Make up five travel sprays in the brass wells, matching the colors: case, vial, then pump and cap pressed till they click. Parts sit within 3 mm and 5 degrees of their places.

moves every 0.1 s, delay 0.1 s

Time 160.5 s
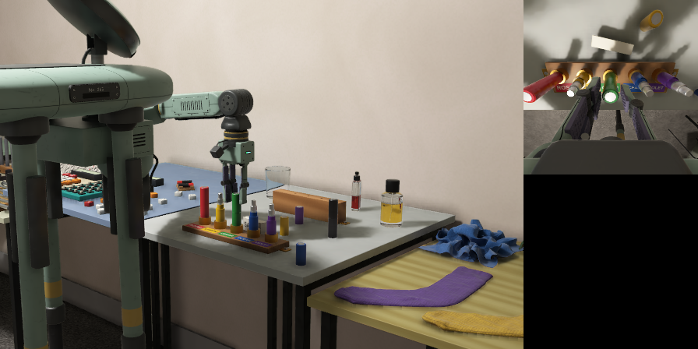C511 R486597682500600500575500434033e408550726

R499484500
R500491500
R500497500
R500500500
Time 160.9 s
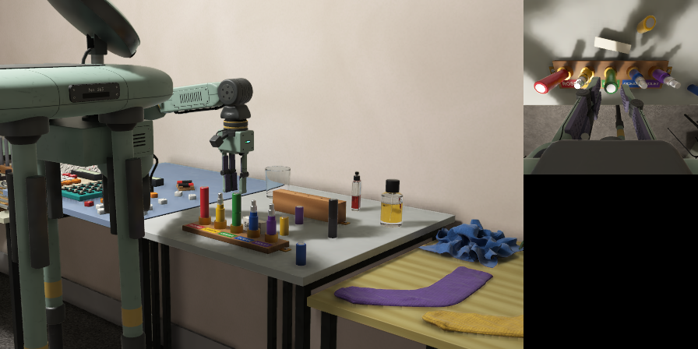C511 R486591683501600500575500434033e408548725

hold
R500500500500500501476
hold
R500500500500500500500
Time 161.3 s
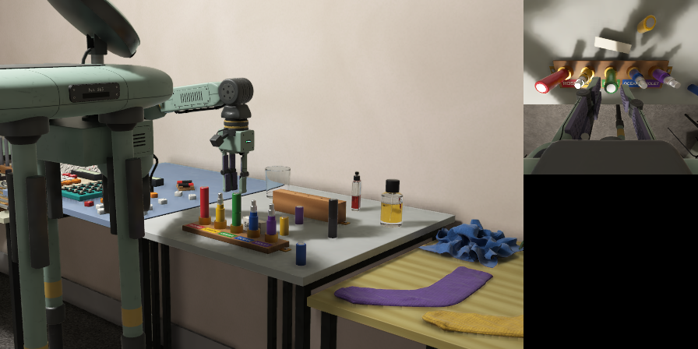C511 R486590683500600500575500434030e408548725

hold
hold
hold
R500501500
